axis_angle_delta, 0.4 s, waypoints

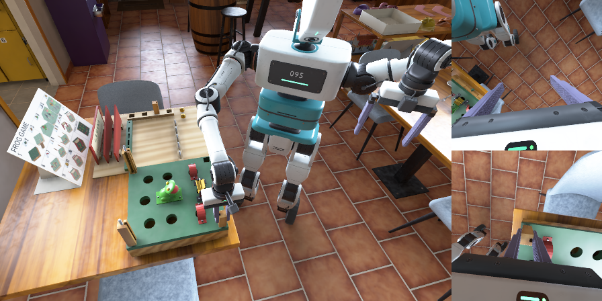R 610 -106 122, 0 0 -100, 56 -83 0, 27. L 318 304 418, 0 0 -100, 0 100 0, 128. Base. Camera 1022 46 939, -65 -23 -73, -36 93 2

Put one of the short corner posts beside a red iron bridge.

right position: -0.1 -0.1 -0.3; rotation: -0.43 0.90 0.00 0.5; gripper: 4.2
left position: 0.0 0.0 0.0
